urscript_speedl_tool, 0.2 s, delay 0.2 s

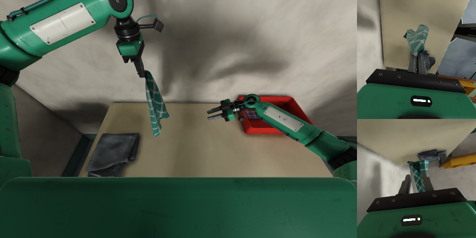R 175 542 410, -84 54 5, -6 0 -100, 32. L -140 277 411, 5 100 -1, 1 -1 -100, 3. Base. Head 0 54. Camera 816, 0 82 58, 100 0 0

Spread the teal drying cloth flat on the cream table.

speedl(in_tool([0.000, 0.000, 0.000, 0.00, 0.00, 0.00]), a=5) # right
rq_move(180) # right
speedl(in_tool([0.000, 0.000, 0.000, 0.00, 0.00, 0.00]), a=5) # left
rq_move(251) # left
set_base([0.000, 0.000, 0.00])
set_head([0.00, 0.00])
